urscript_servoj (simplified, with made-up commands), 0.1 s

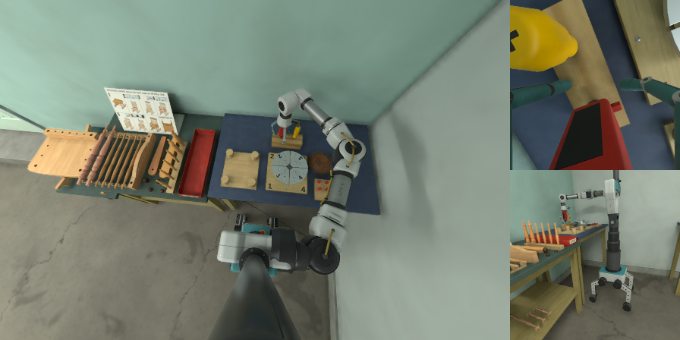R joints 95 24 -99 61 -87 87 90, 662 -105 927, 0 -6 -100, -61 79 -5, 72, tips 0 -42 200, 37 21 199, -37 21 200. Torso joints 351. Base. Camera 67 0 1850, 36 4 -93, 11 -99 0
servoj([1.6616, 0.4113, -1.7249, 1.0717, -1.5169, 1.5111, 1.5710])
rq_move(150)
set_thumb([0.000, -0.042, 0.200])
set_index([0.037, 0.021, 0.199])
set_middle([-0.037, 0.021, 0.200])
set_torso([0.351])
set_base([0.000, 0.000, 0.0000])

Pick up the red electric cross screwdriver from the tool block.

rq_move(160)
set_thumb([0.000, -0.037, 0.187])
set_index([0.032, 0.018, 0.186])
set_middle([-0.033, 0.019, 0.187])
set_base([0.000, 0.000, 0.0001])
